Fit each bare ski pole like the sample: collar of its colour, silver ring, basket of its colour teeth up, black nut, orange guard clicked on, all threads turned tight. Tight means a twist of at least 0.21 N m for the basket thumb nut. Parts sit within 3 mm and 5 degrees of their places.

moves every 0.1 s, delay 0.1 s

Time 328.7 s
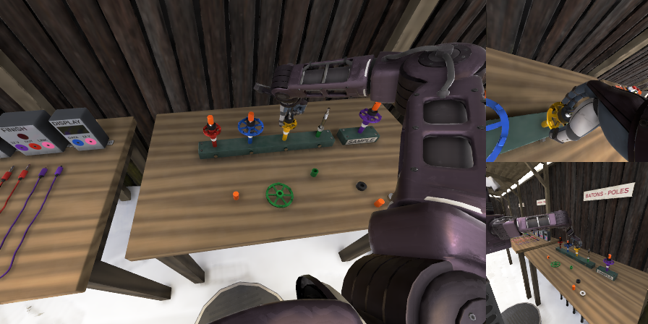C551 R538602383499600500553501585045t514509605i520566605m506566606r491534555l482533550e571534319

R500499499500447500500
R499499499500449501500e527513482
R499498499500452501500
R500499500500455500500
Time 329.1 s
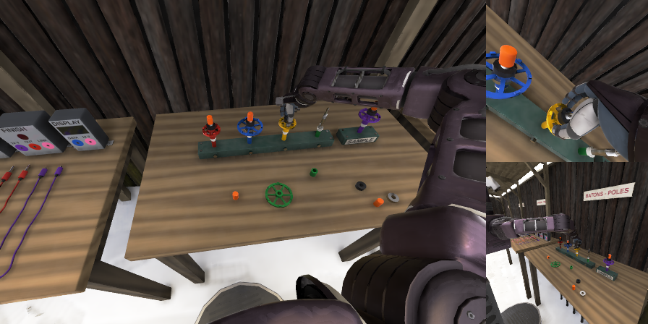C551 R538602382500600498481502598041t513513605i520566605m506566606r491534555l482533550e584538312

R500498501501459500500
R500499500501459500500
R500499499501457501500
R499499499500461501500
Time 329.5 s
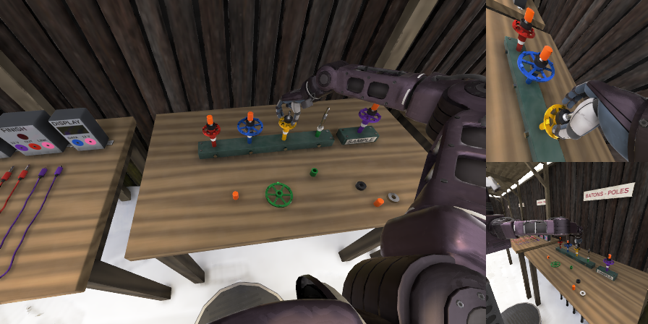C551 R538602383501600499429501571040t513513605i520566605m506566606r491534555l482533550e586542310

R498499499501475501500
hold
R499499498
Re500507500
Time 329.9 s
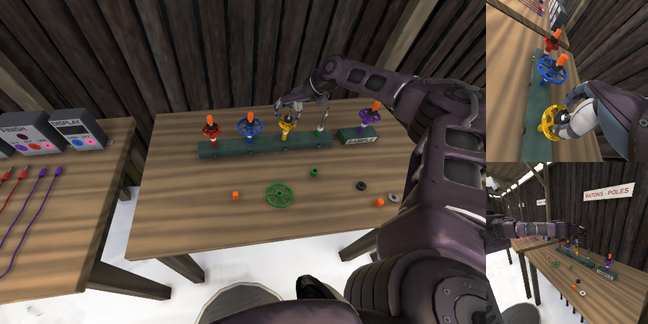C551 R538602383500600500412500547040t513513605i520566605m506566606r491534555l482533550e583547313

Re500507500
hold
R500499499t500504500i500495500m500494500
R504500500
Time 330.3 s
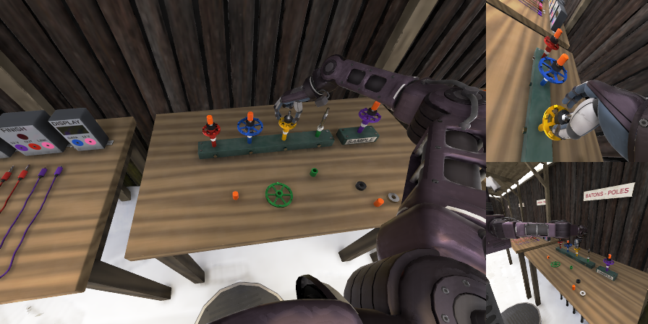C551 R538602383500600500412500547040t513513605i520566605m506566606r491534555l482533550e583547313

R506500501t500505500i500495500
Rt500505500i500495500m500494500
Rt500505500i500495500m500494500
R499500499t500505500i500495500m500494500
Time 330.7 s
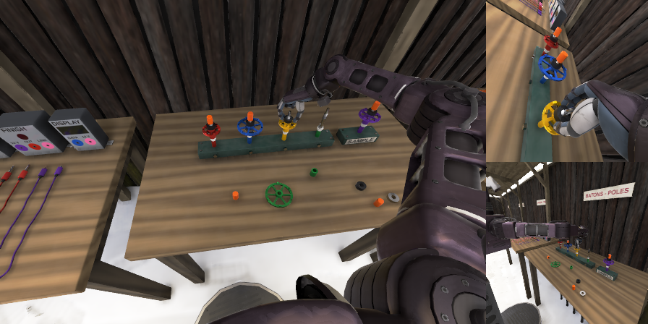C551 R540602383500600500412500547028t513519605i520559605m506559606r491534555l482533550e583547313

Rt500505500i499500500m500499500
Rt500508498i499496499m499496498
Rt501519494i499491498m499490496r500500498l500500498
Rt503528488i499485495m499485493l501500498
Rt503528488i498485495m499485493r500500498
Rt503529488i498484495m499484493r500500498l501501498
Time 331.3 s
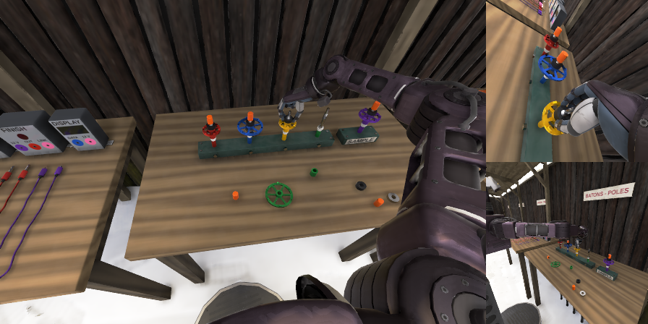C551 R540602383500600500412500547022t513523604i521557605m505556605r491534553l482533548e583547313

Rt502528489r500500498
R499498499500508500500m501485494r500500498l500500498
R500499499499518499500r500500498l500500498
R500499499500525499500
R500499499500527500500r500500498l500500498
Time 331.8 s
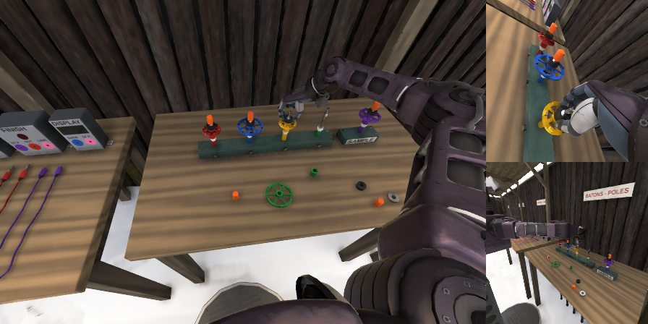C551 R540602383500600499418501557021t512523604i521556605m505556605r491534551l482534546e584546312

R500499499500527500500t506529488r500501498
R500499499500527500500t508524492i497489497m498487495l500501498
R500499499500527500500t510522493r500501498e502489497
R500499499500527500500t512525491i497488496m498486494
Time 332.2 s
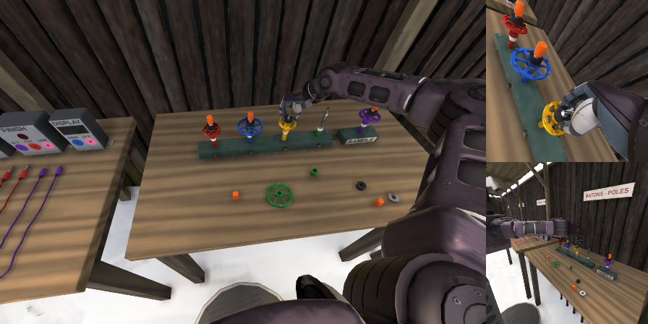C551 R540602383500600499445501583019t506524604i521555605m506556605r492535549l482534544e587543309

R499499499500528500500t514527489i497486495m499485493r500501499
R499498499500528500500t516527489m499484493r500501499
R500498499500523500500t518527489i496486495
R499498499500516500500t519527489i495485495
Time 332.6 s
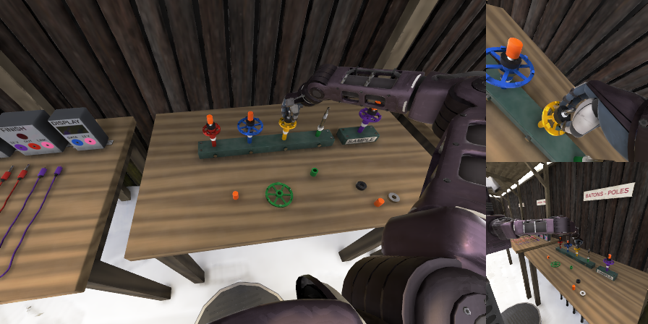C551 R540602383500600499479501598017t503525603i522555605m505555605r492536547l482535543e586540310

R496498498500511500500t518526489i496484494m500491496
R494498498500510500500
R494498498500509500500
R494498498500509501500t518525488i497483493
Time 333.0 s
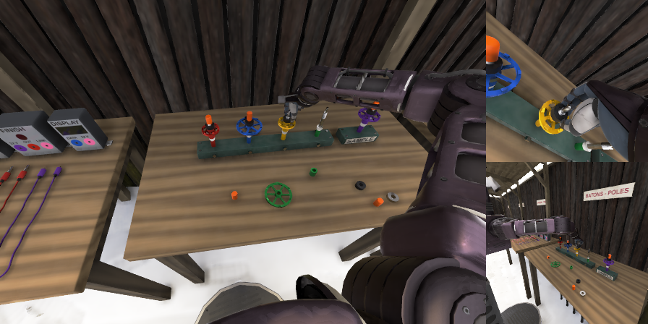C551 R541602384500600500498500600013t507527603i521555605m505550603r492536547l482535543e584540311

R494498498500514501500
R493498498500521500500t509523490i497487496m499492496
R492498498500520500500t509526489i497484495m499490496e487495509
R491497499500514501500m499494498
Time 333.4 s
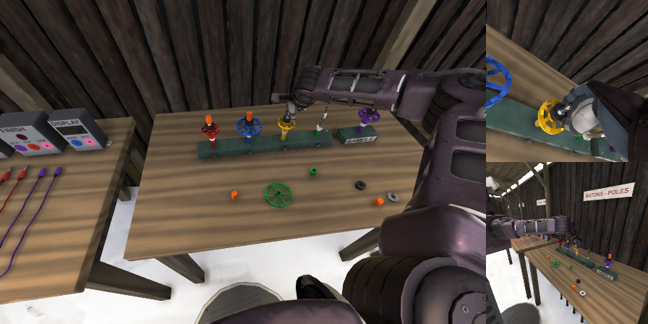C551 R541602383500600500519500598008t507530602i520555605m505544601r492536547l482535543e582540313

R492497500500510501500i498483495
R492498499500509500500m500493497
R492498499499509500500t512521491i497483494m500493497
R492498499499508501500m500492497
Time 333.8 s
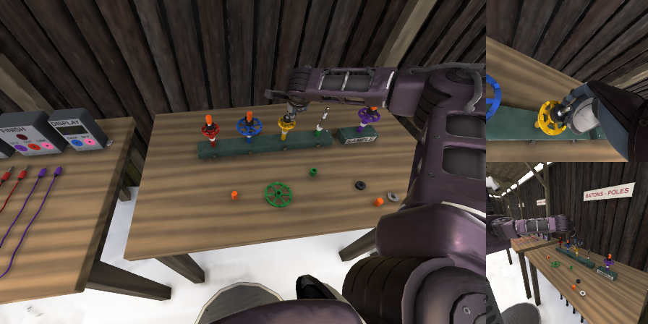C551 R541602383500600500535500594001t503535601i521554605m504544602r492536547l482535543e579539315

R491498499500513501500
R492498499500520501500e483496510
R491499499499524501500i497483494m501491496e477491512
R491499499499525500500t513518492e473486512
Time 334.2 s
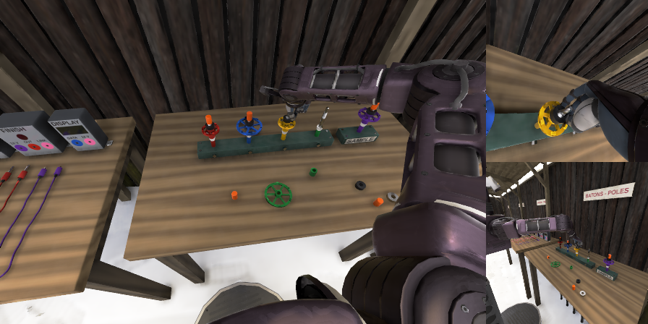C551 R541602383499600501555500584000t502539600i521552605m503544603r492536547l482535543e574539318

R492498499499518500500e479490509
R491499499499509500500m499489493e489496504
R492499499500502501500t512513494e496500502
Rt512513494i495484494m498486492
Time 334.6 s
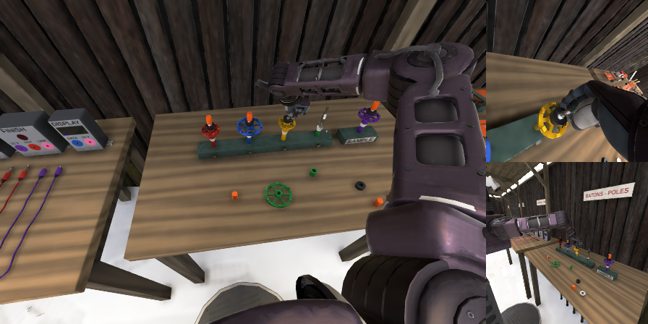C551 R541602383500600500575500566000t503544598i522550605m506547605r492536547l482535543e567535321

R498499499500500500500
hold
Rm501485492
hold
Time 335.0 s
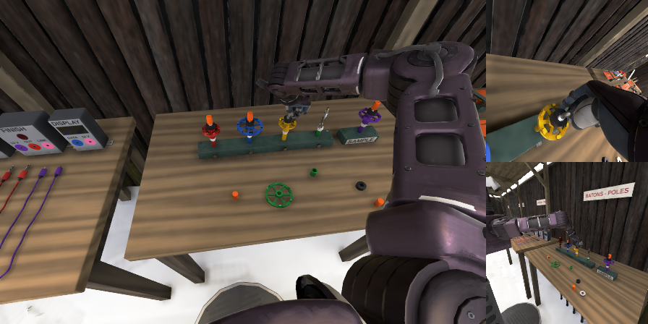C551 R542602384501600501575499566000t503544598i520548605m503547605r492536547l482535543e568535321

hold
R499499498500500500500
Rm503485492
Rt512513493
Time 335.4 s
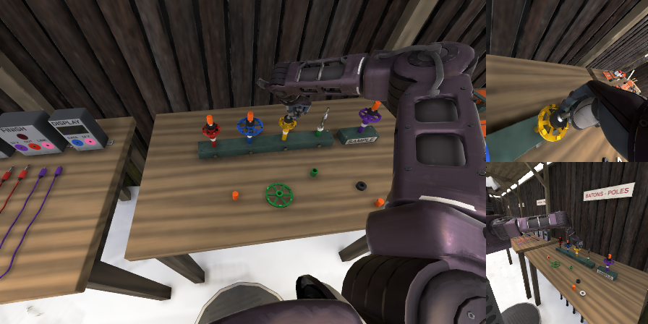C551 R542602384501600502575498566000t503544598i520547605m501547605r492536547l482535543e568535320

Ri497487494
R499499498500500500500t512513492m500486492
Rm500486493
Rt511512492
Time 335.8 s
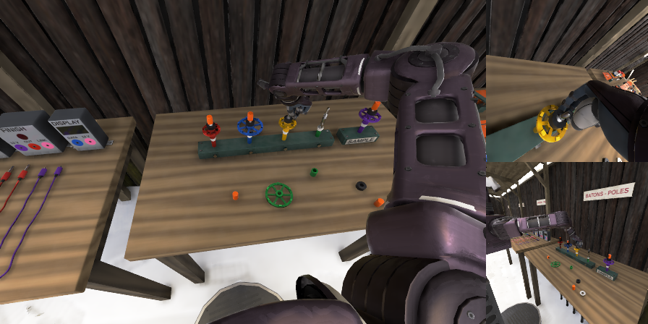C551 R543602384501600503576497565000t505544598i520545605m508546605r492536547l482535543e569535320

R498499498
hold
Rt509508495i498491496m500490495
Rt508493501i500503499m500502499r500498502l500500501
Rt507474505i501516501m501516501r500499504l501499505
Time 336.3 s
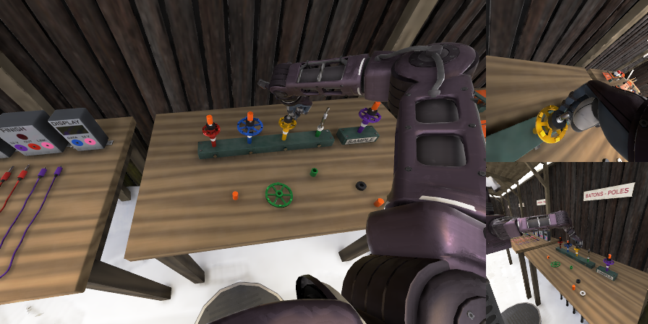C551 R543602384501600503576497565000t506543597i520544604m505547606r492536547l482535543e569535320

Rt505468505i502521501m500521501r500499505l501498506
Rt506464506i500519501r500499504
Rt507462506i499510500m500509500r500500502l500499503
Rt508460506m500502499r500500502
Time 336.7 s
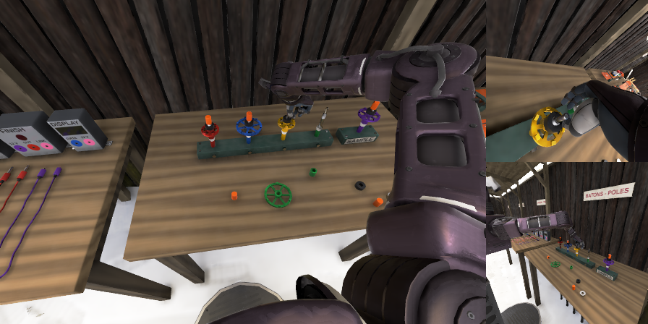C551 R544602384501600503576497565018t509535597i521564605m505567607r492534552l482533549e568535320

Rt509457505i499500500r500500502
R484501494t511455503m500499499
R476502492497497502500t512452501r500500502e491498504
R472503492496485503500t513448499r500500501e499497500
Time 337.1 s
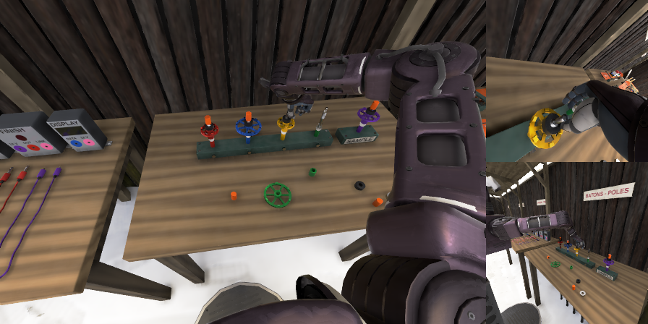C551 R543601384502600503576497565020t509534600i520566605m505567606r492534554l482533550e567535320

R475503493497465502500t515445500m501499499e516498492
R478502493498451502500t516443501e533509484
R480503491498445501500t516445500e538517480
R483503490499446501500t520446500e532514481
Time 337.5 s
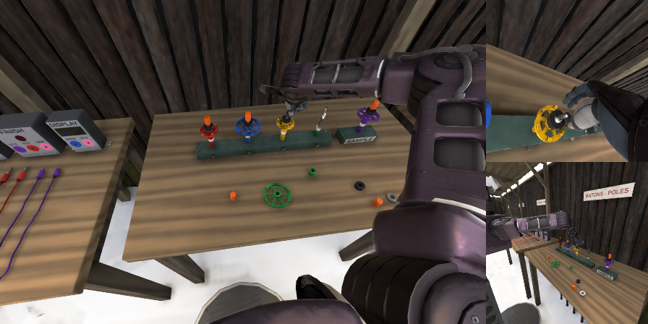C551 R540601384500600500545499589015t503538600i520565605m505566605r492534555l482533550e573534316

R487504489499449501500t525451499e524510484
R498505498500453501500t510494498
R504502501499457501500t495519502
R503500501500459501500t491524503
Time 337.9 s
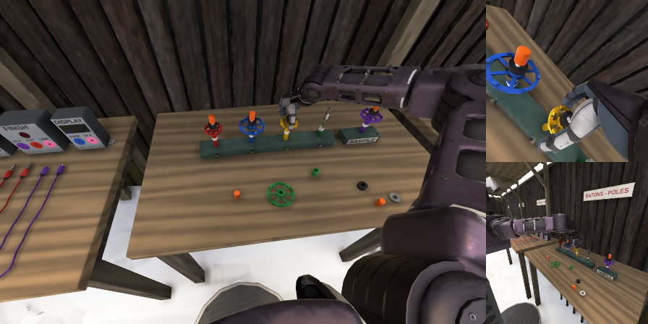C551 R538602383501600499475501597065t523488601i520565605m506566605r492534555l482533550e586538311

R500499500501459501500t493517501e500519503
R498499500501457501500t496509500
R498499499500459501500
R498499499501473501500
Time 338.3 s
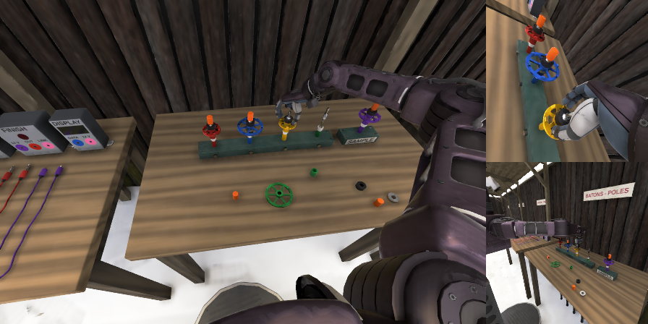C551 R538602383500600499420501560041t513512604i520565605m506566605r492534555l482533550e585545311

hold
hold
hold
hold
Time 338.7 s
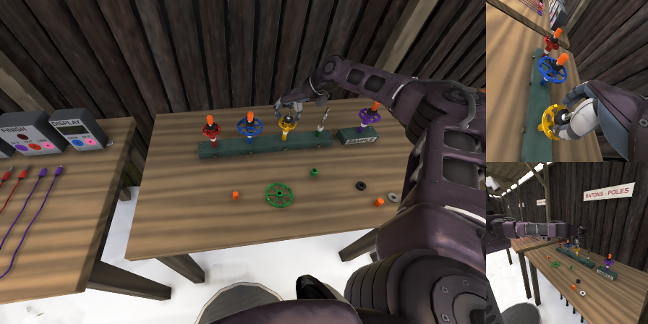C551 R538602383500600500412500547040t513513604i520565605m506566605r492534555l482533550e582547313

hold
hold
R500500499
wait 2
Ri500499500
R502498499t500504500i500495500m500496500
R504498500
R504498500t500505500m500496500
